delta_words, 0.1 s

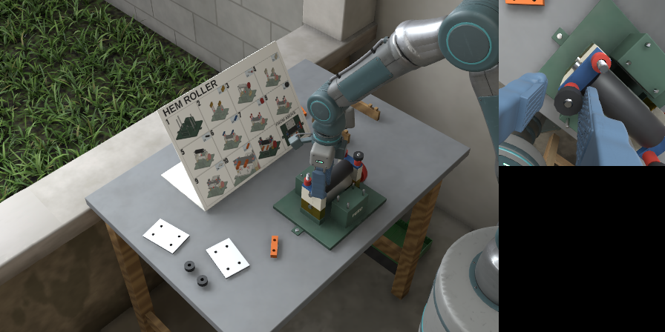R 147 1038 958, 0 100 0, 34 0 94, 35. Base. Camera 1189, -2 72 70, 100 3 0

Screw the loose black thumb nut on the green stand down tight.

R left 4 away 3 ccw 18 open 3 B500500500
